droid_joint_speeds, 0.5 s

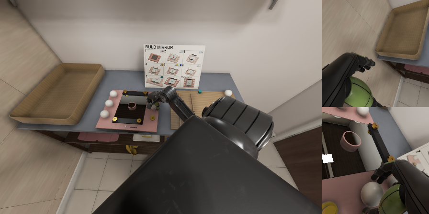R joints -7 19 8 123 17 -79 7, 405 -304 42, 2 0 -100, 100 -6 2, 58, tips 15 9 124, 25 82 125, 6 82 125, -10 41 58, -22 40 53. L joints 114 62 -73 111 86 -97 48, 442 274 450, 0 0 -100, -100 0 0, 96, tips 15 12 123, 21 -106 124, 4 -106 125, -13 -107 122, -28 -104 102. Torso joints 462. Base. Head -44 55. Camera 73 -49 620, 41 -40 -82, -69 -72 0

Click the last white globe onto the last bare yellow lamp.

[0.01, 0.01, 0.00, 0.02, 0.01, -0.03, 0.00, 0.41, 0.000, 0.007, 0.001, 0.000, 0.000, 0.000, 0.000, 0.000, 0.000, 0.000, 0.001, 0.007, -0.001, -0.001, 0.009, 0.00, 0.00, 0.00, 0.00, 0.00, 0.00, 0.00, 0.00, 0.000, 0.000, 0.000, 0.000, 0.000, 0.000, 0.000, 0.000, 0.000, 0.000, 0.000, 0.000, 0.000, 0.000, 0.000, 0.000, 0.000, 0.000, 0.000, 0.00, 0.00]
